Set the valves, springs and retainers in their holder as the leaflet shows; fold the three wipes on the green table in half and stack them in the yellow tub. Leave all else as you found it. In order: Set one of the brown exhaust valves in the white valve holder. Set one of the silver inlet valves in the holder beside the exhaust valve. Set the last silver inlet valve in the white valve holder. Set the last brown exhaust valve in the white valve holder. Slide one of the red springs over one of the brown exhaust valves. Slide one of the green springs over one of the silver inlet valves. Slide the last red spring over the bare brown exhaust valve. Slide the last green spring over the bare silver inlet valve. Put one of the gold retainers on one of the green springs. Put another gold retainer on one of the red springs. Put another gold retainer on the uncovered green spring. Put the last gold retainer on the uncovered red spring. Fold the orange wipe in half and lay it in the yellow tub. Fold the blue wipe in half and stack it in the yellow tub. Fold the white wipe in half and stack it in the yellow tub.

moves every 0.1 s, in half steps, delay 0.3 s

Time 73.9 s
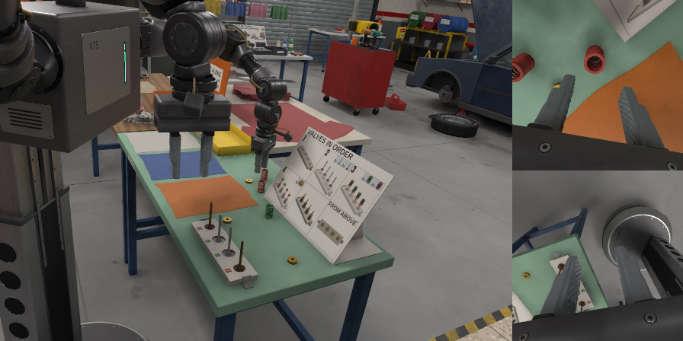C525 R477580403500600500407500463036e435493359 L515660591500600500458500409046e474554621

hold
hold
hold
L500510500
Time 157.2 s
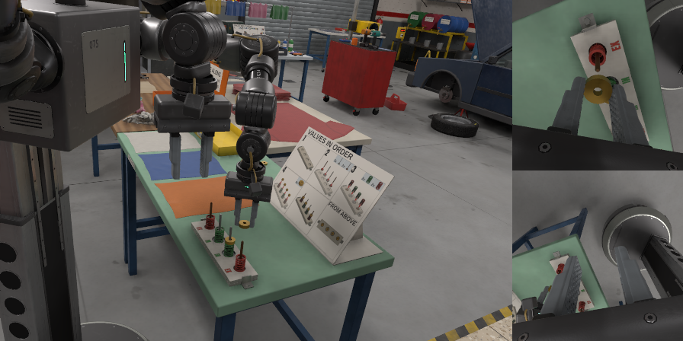C525 R477581402500600500407500463036e436493359 L503643469500600500400500507027e501549524

L500512500
L500512500
L500512500
L500512502
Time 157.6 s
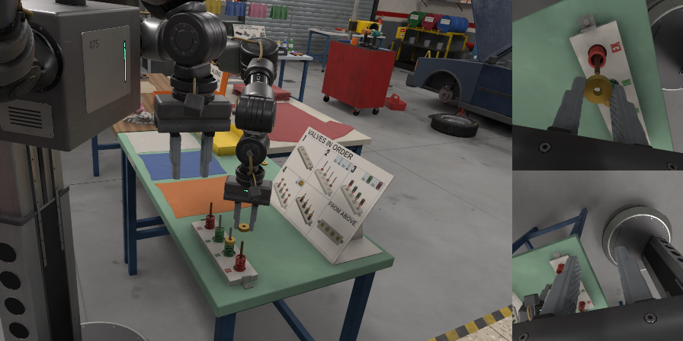C525 R477581402500600500407500463036e436493359 L503646469500600500400500507027e501551524

L500512502
L500510500
L500510500
L500512500
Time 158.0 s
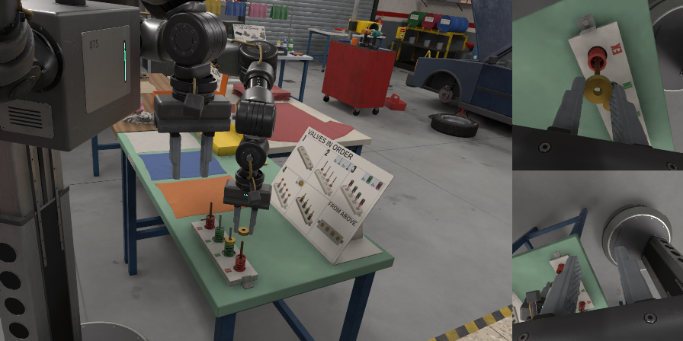C525 R477581402500600500407500463036e436493359 L503648469500600500400500507027e501553524

L500512500
L500512500
L500512500
L498512500
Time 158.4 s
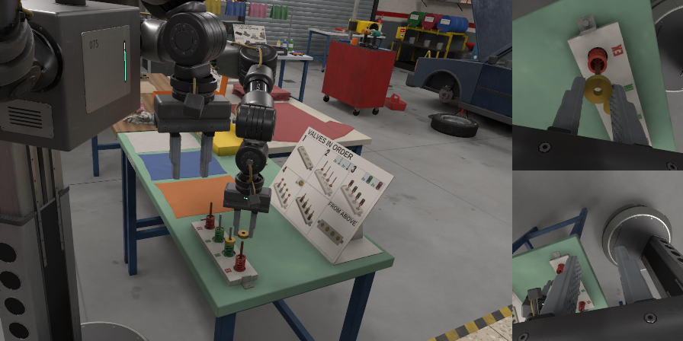C525 R477581402500600500407500463036e436493359 L503651469500600500400500507027e501555523

L498508500
L500506500
L500506500
L500506500
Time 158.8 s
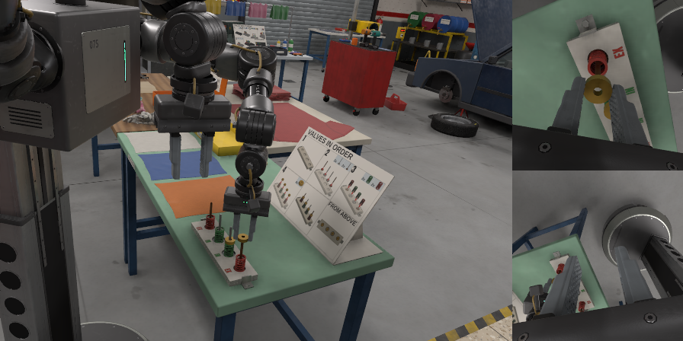C525 R477581402500600500407500463036e436493359 L503653469500600500400500507027e500557523

L500504500
L500504500
L500506500
L500506502
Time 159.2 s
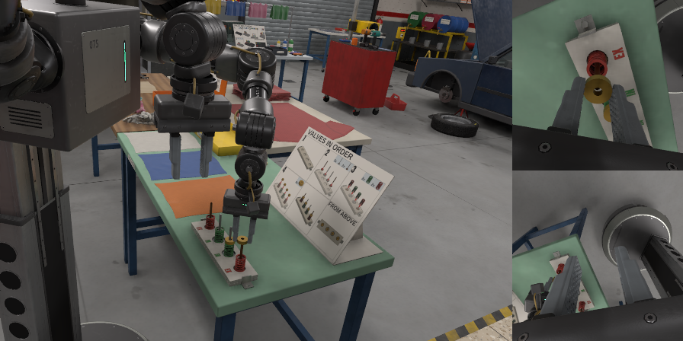C525 R477581402500600500407500463036e436493359 L503655469500600500400500507027e500558523

L500508502
L500510500
L498512500
L498512500
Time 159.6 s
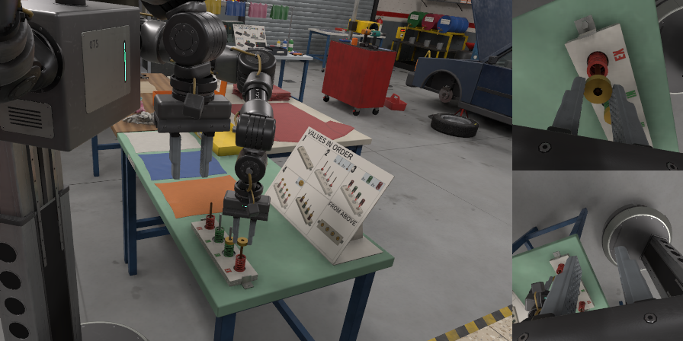C525 R477581402500600500407500463036e436493359 L503656469500600500400500507027e500559523

L500512500
L500510500
L500510500
L500512500
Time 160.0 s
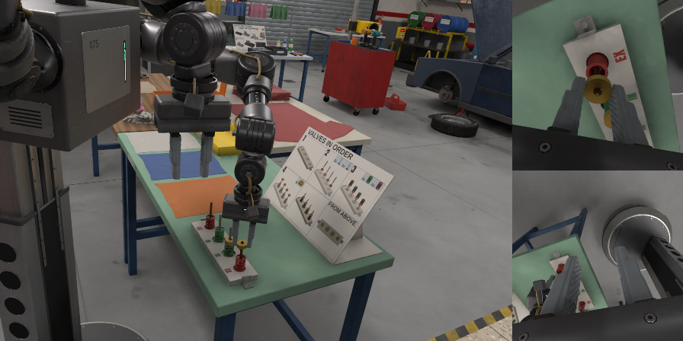C525 R477581402500600500407500463036e436493359 L503658469500600500400500507027e500560522

L500512500
L498512500
L498512500
L500512500
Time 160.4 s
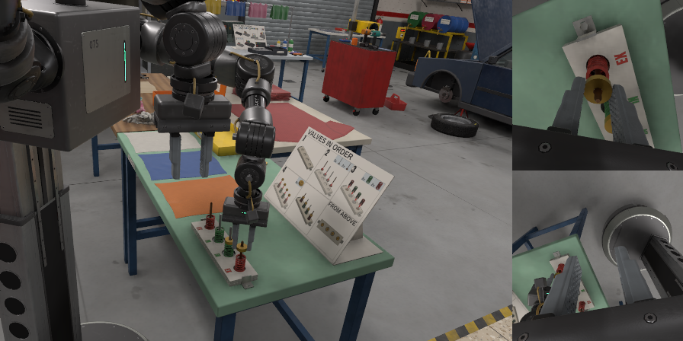C525 R477581402500600500407500463036e436493359 L503661469500600500400500507027e499562522

L502510500
L500508500
L500506502
L500506502
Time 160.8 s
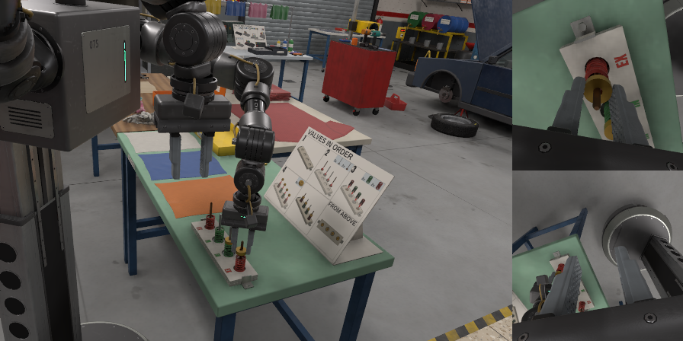C525 R477581402500600500407500463036e436493359 L503663469500600500400500507027e499564522

L500506500
hold
L500502500
L500502502
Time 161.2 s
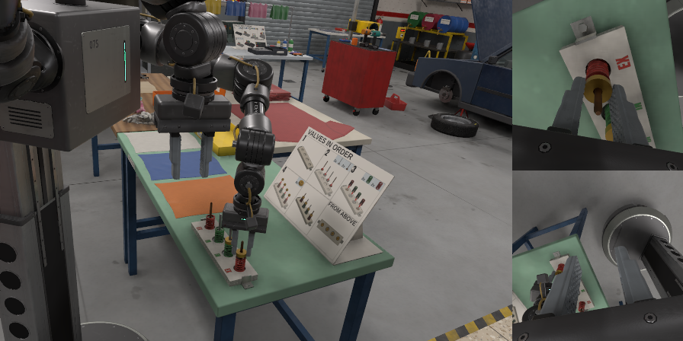C525 R477581402500600500407500463036e436493359 L503665469500600500400500507027e499565521

hold
L500502500
L500502500
hold
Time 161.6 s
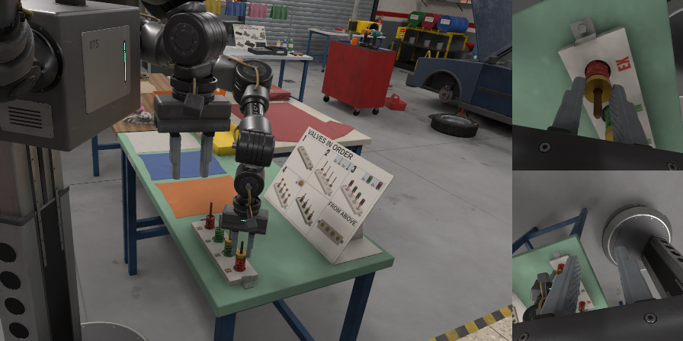C525 R477581402500600500407500463036e436493359 L503666469500600500400500507027e499566521

L500502500
hold
L500502500
L500502500
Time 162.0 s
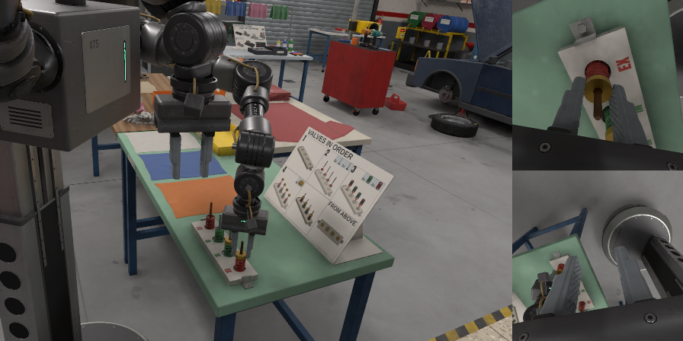C525 R477581402500600500407500463036e436493359 L503666469500600500400500507027e498566521

hold
L500500500
hold
hold
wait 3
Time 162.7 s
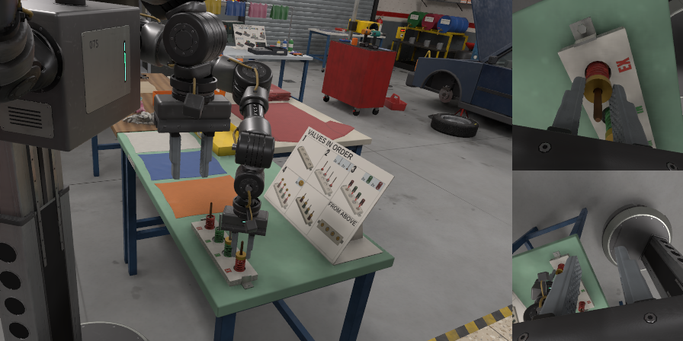C525 R477581402500600500407500463036e436493359 L503667469500600500400500507027e498566521

L498500500500500500518
hold
hold
L500500502
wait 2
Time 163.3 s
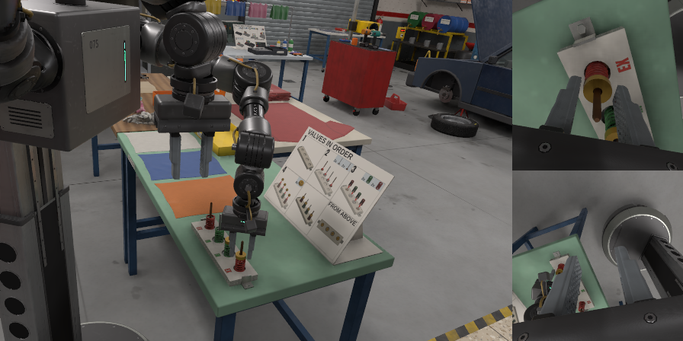C525 R477581402500600500407500463036e436493359 L503667469500600500400500507042e498566521

L500478500
L500456500
L500432500
L499422504
L500428520500498500500
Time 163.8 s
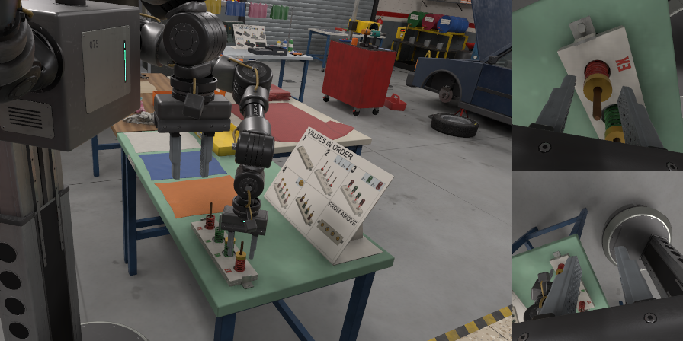C525 R477581402500600500407500463036e436493359 L503665469500600500400500507045e499566521

L501448538500496500500
L503470562500494500500
L504488580500492500500e516484576
L504498591500490502500
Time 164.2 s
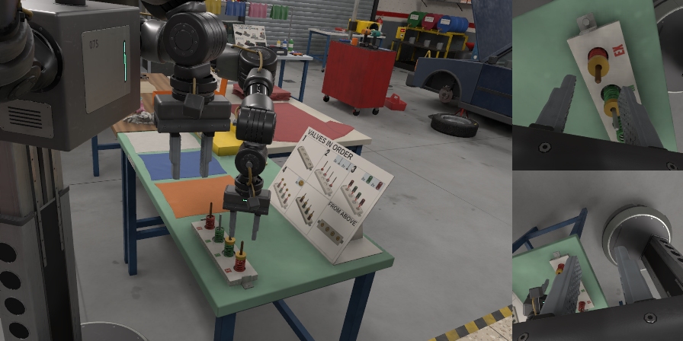C525 R477581402500600500407500463036e436493359 L503651470500600500400500507045e501556525

L502500591500490502500
L503500593500490500500
L503500593500492500500
L503500593500492500500
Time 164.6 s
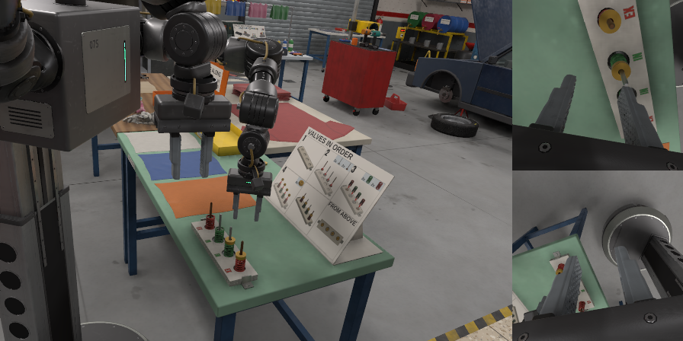C525 R477581402500600500407500463036e436493359 L504647485500600500400500501045e504552540

L502500591500490502500e491490587
L504500591502490502500
L504500591502492500500
L504500591500492500500
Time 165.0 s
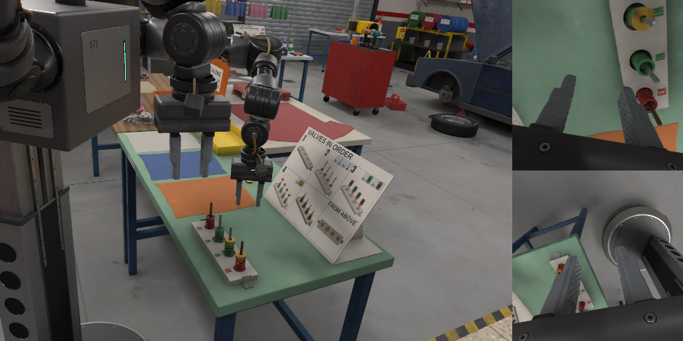C525 R477581402500600500407500463036e436493359 L504647505500600499400500495045e505552560

L502502591500490500500
L503504593500490500500
L500506591500492500500e466494581
L498508592500492500500
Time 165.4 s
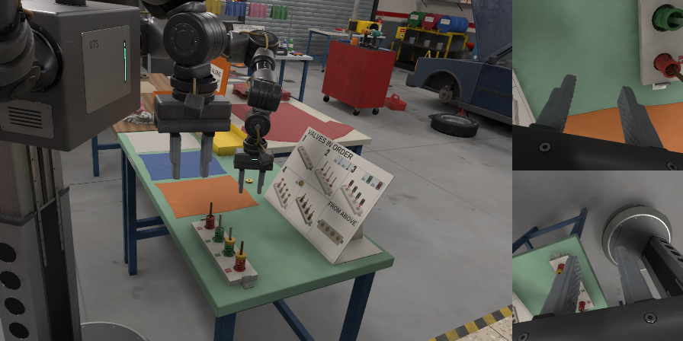C525 R477581402500600500407500463036e436493359 L505647523500600500401500488045e501551578

L498510590500492500500
L498512592502492500500
L498512592502492500500
L498512592500492500500
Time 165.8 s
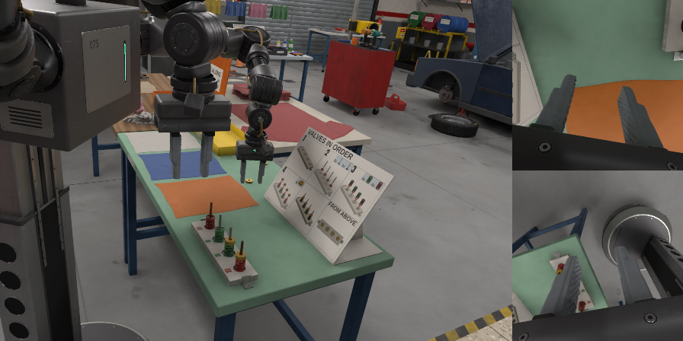C525 R477580403500600500407500463036e436493359 L505648543500600499402500482045e494550595

L500512589500494500500
L498512592500494500500e451494556
L498512592500492500500e452494549
L498510590500492500500
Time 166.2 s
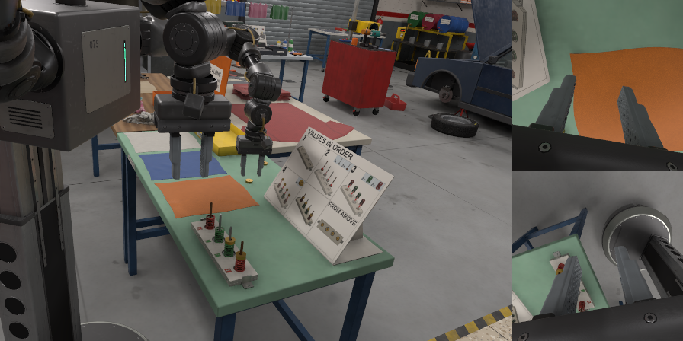C525 R477581402500600500407500463036e436493359 L505650561500600500403500476045e484552610

L498510592500492500500
L498514592500492500500
L498516588502492500500
L498528580502494500500
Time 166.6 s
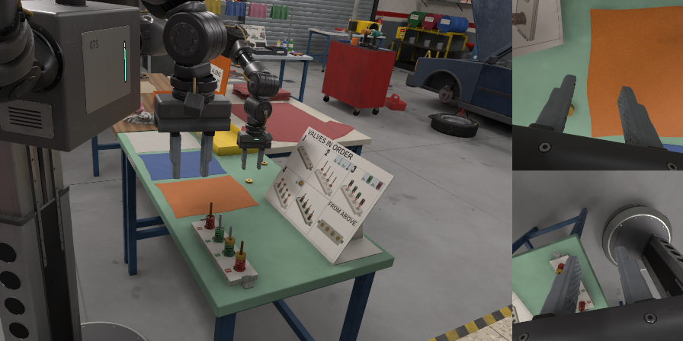C525 R477580402500600500407500463036e436493359 L505653580500600500404500471045e474551622

L500542567500496500500
L499554551500496500500
L499558541
L501548526
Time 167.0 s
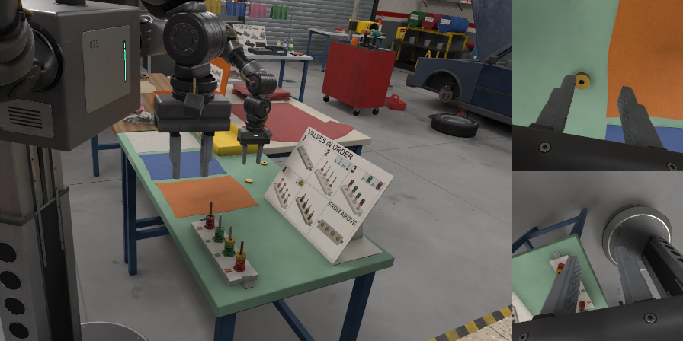C525 R477580403500600500407500463036e436493359 L505657598500600500406500466045e465553629

L501534518
L501516506
hold
hold
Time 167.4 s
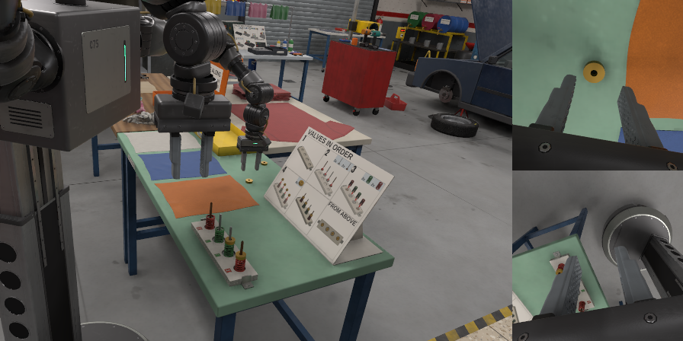C525 R477581402500600500407500463036e436493359 L505668607499600500406499465045e464558629

L500498500500498500500
hold
hold
L500506500
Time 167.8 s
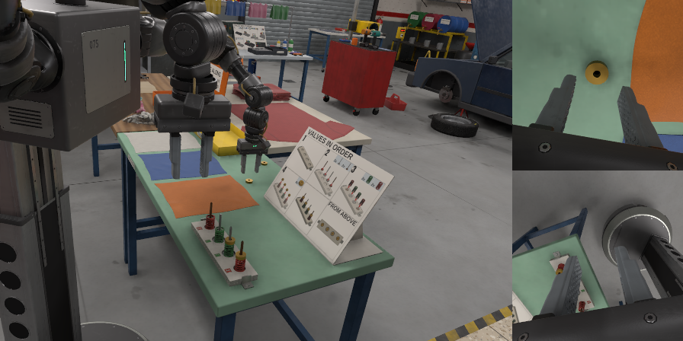C525 R477581402500600500407500463036e436493359 L505670608500600500406500465045e464559629

L500512500
L500520498e511506492
L500524500e514504489
L502526500e510512490
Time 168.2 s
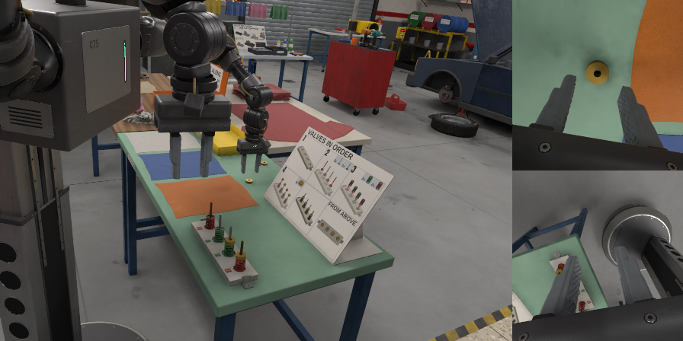C525 R477581402500600500407500463036e436493359 L505670608500600500407500464045e464559628

L502524500e505514493
L500524500
L500522500
L500516500
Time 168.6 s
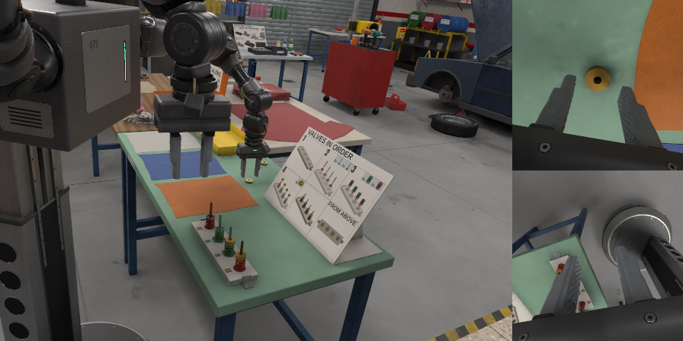C525 R477580402500600500407500463036e436493359 L505675608500600500407500464045e466561627

L500510500
hold
hold
hold
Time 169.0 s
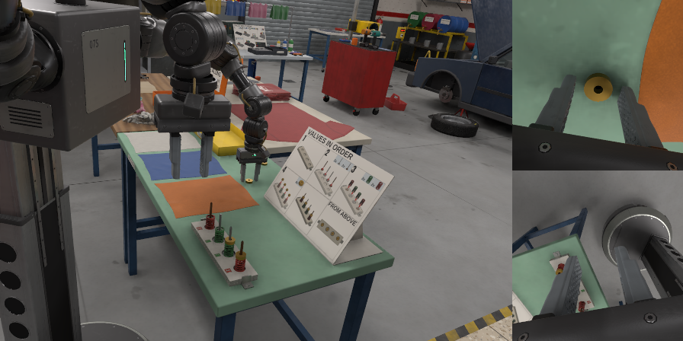C525 R477581402500600500407500463036e436493359 L505679608500600500407500464045e468564625

L500500500500500500460
L500500500500500500460
L500500500500500500460
L500498500500500500464
hold
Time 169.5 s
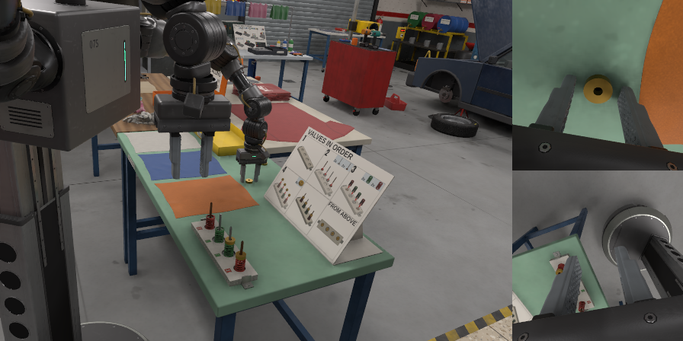C525 R477581402500600500407500463036e436493359 L505680608500600500407500464045e468564625

hold
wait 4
L500480498
L500458498
L499438492
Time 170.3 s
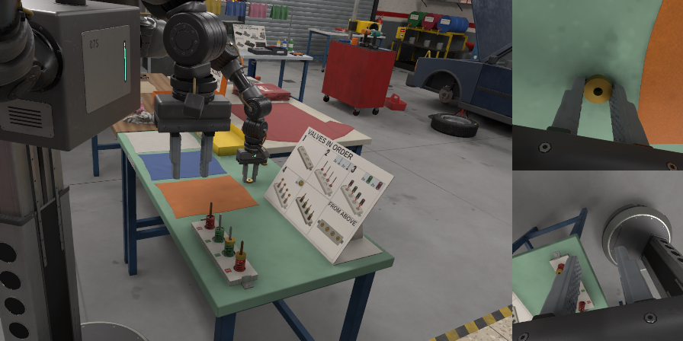C525 R477581402500600500407500463036e436493359 L505680608500600500407500464027e468564625

L497430482
L493438463500504500500
L490450445500506500500
L487462427500508500500e517478491
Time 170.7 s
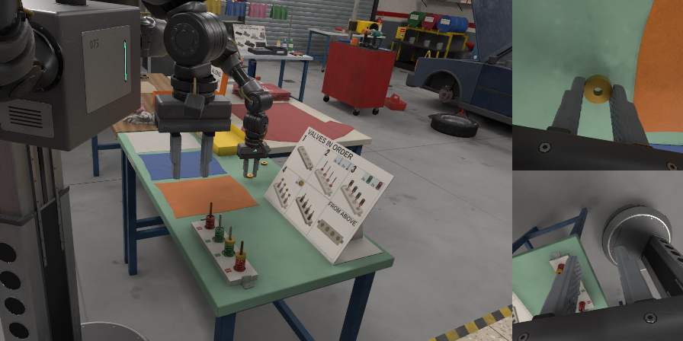C525 R477581403500600500407500463036e436493359 L505673608500600500407500464027e465560627

L485470419500508500500e525486483
L485470415500508502500e534488475
L485470415500508502500
L487470417500508500500
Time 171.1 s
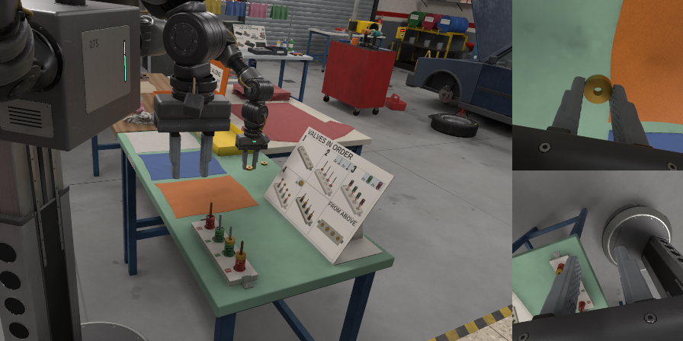C525 R477581403500600500407500463036e436493359 L503662597501600500405500467027e465555628

L485472415500508500500
L485472415498508500500
L485470415498508500500
L485470415500508500500
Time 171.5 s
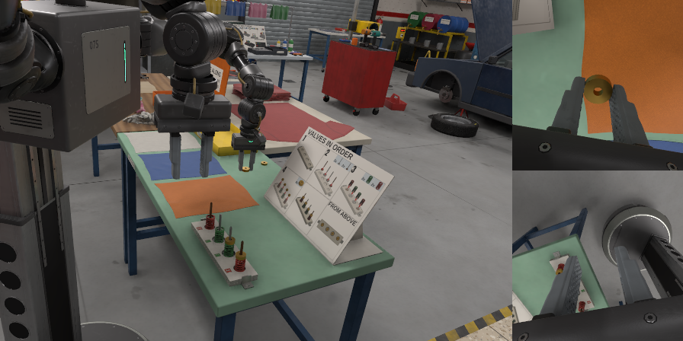C525 R477581402500600500407500463036e436493359 L500655580500600500404500473027e472553623

L485470415500508502500e554486437
L484472413500508502500e555482433
L484474413500508500500e553482431
L484478413500508500500
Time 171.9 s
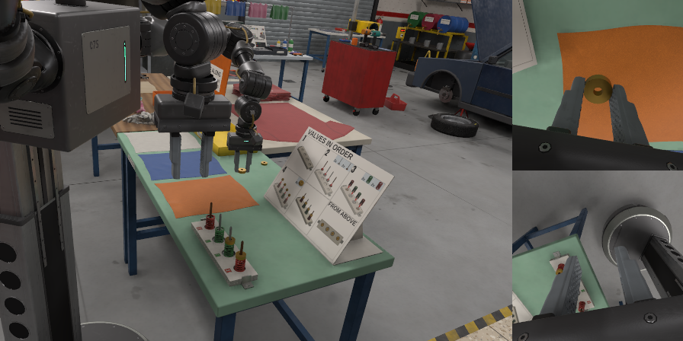C525 R477581403500600500407500463036e436493359 L497649563501600500402501478027e481552614

L485484415500510500500
L484492413500510500500
L486496411498510500500
L484498409498510502500
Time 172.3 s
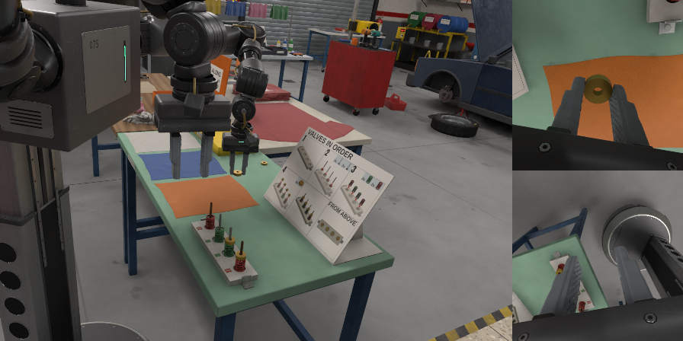C525 R477580402500600500407500463036e436493359 L494644545500600500401501484027e492548599

L484498411500510500500e531498401
L486498409500510500500e526496398
L484498413498510500500e521488401
Re500498500 L485498417498510500500e513480404
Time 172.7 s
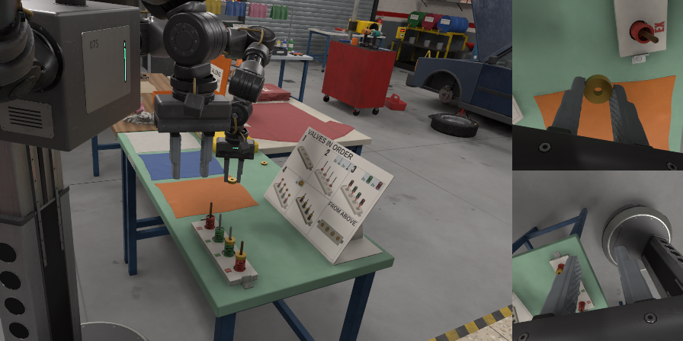C525 R477581402500600500407500463036e436493359 L490643527500600500400500491027e500549581

L487498429500508500500e507484413
L490500447500506500500e503494440
L493498463498504500500
L499498482
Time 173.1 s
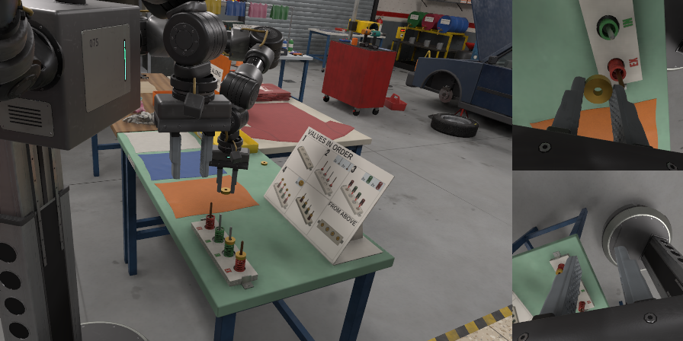C525 R477581402500600500407500463036e436492359 L487643508500600500400500498027e505546560

L499500494
hold
hold
hold
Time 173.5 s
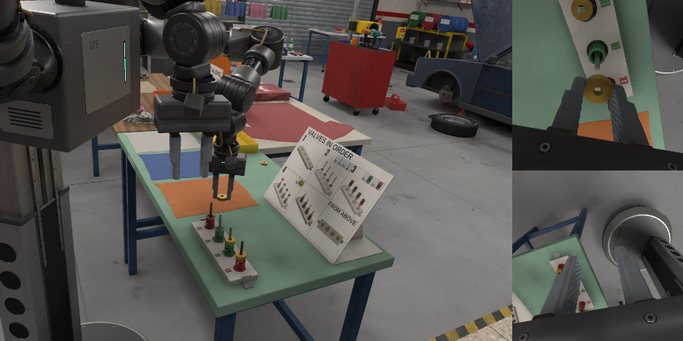C525 R477581402500600500407500463036e435493359 L486642500500600500400500501027e505546551

L500502500
L500508502
L500512502
L500512502
L500510500
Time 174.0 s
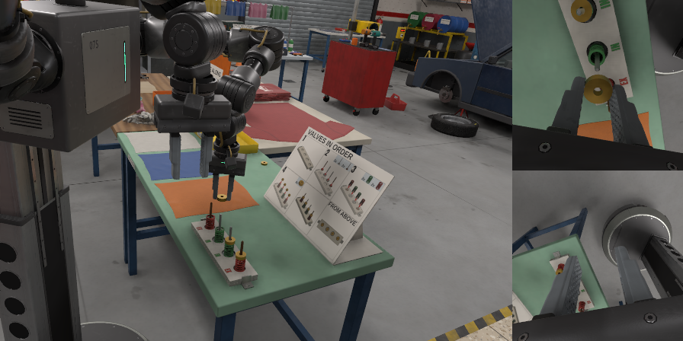C525 R477581402500600500407500463036e435493359 L486643500500600500400500502027e505546550

L500512500
L500512500
L500512500
L500510500
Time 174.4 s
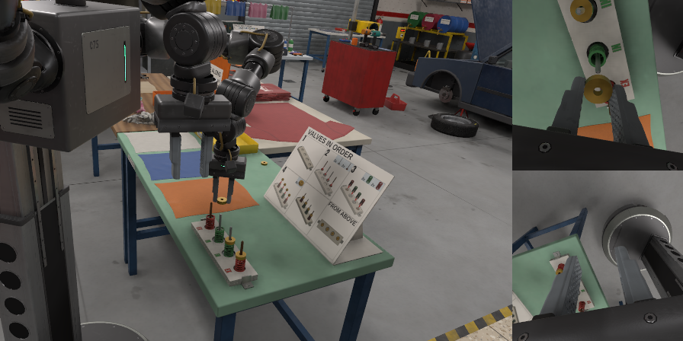C525 R477581402500600500407500463036e435493359 L486645500500600500400500502027e505548551

L500510500
L498512500
L498512500
L500512500
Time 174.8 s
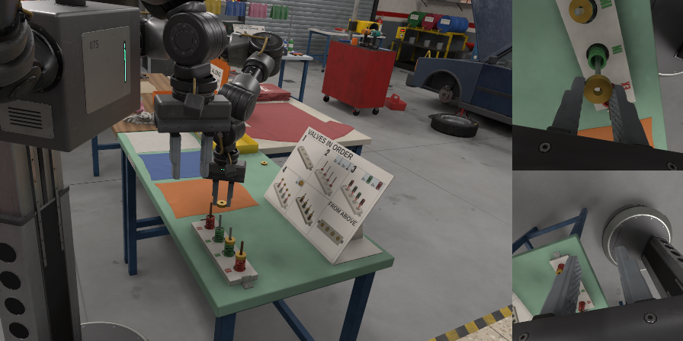C525 R477581402500600500407500463036e435493359 L486648500500600500400500502027e505550550

L500512500
L500512500
L500510500
L500510500
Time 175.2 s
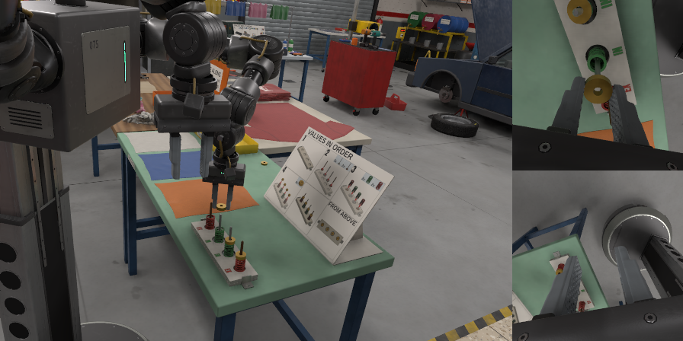C525 R477581402500600500407500463036e435493359 L486650500500600500400500501027e505552550

L500512500
L500510500
L500506500
L500504500
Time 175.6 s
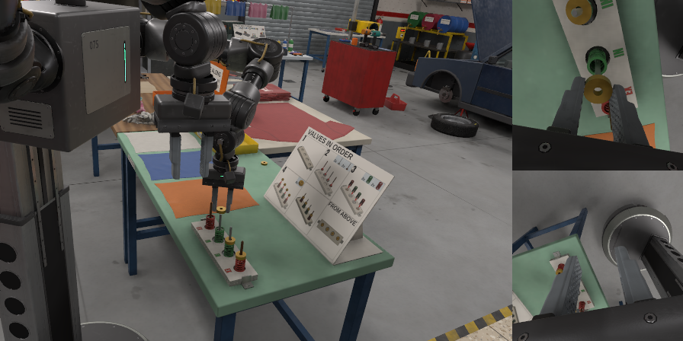C525 R477581402500600500407500463036e435493359 L486653500500600500400500502027e505554550

L498506500
L498506500
L500506500
L500506500
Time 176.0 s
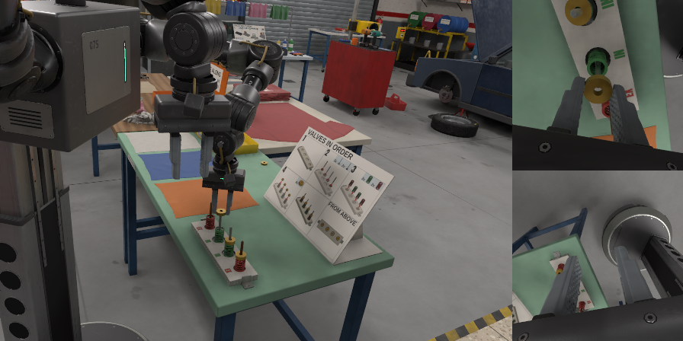C525 R477581402500600500407500463036e435493359 L486654500500600500400500501027e505556550

L500506500
L500508500
L500510500
L500510502
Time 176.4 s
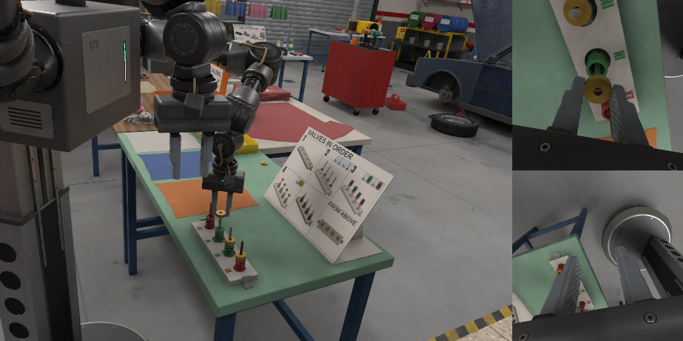C525 R477581402500600500407500463036e435493359 L486656500500600500400500501027e505557550

L500512502
L500512500
L498512500
L498510500
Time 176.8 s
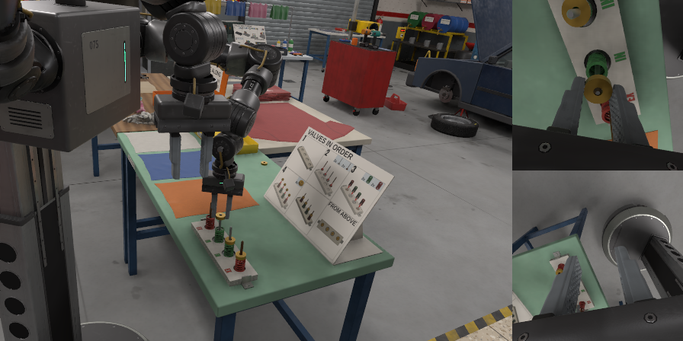C525 R477581402500600500407500463036e435493359 L486658500500600500400500502027e505558550

L500512500
L500512500
L500512500
L500510500
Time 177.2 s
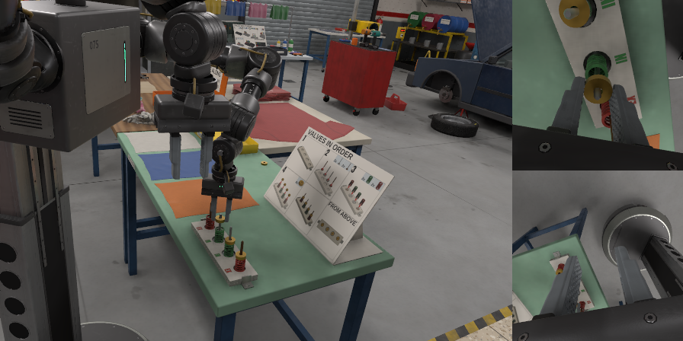C525 R477581402500600500407500463036e435493359 L486660500500600500400500501027e504561550

L500510500
L500510500
L500510500
L500508500
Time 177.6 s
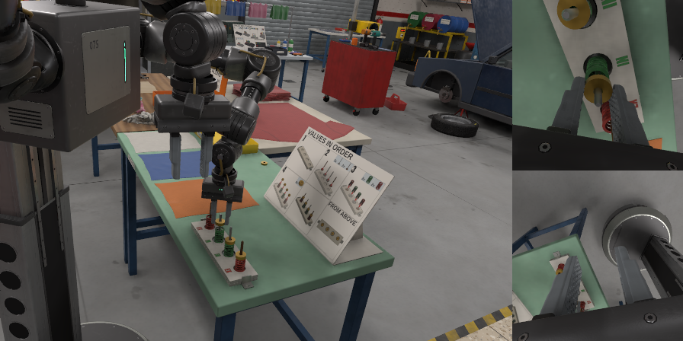C525 R477581402500600500407500463036e435493359 L486663500500600500400500502027e504563550

L500506500
L500504500
L500504500
hold
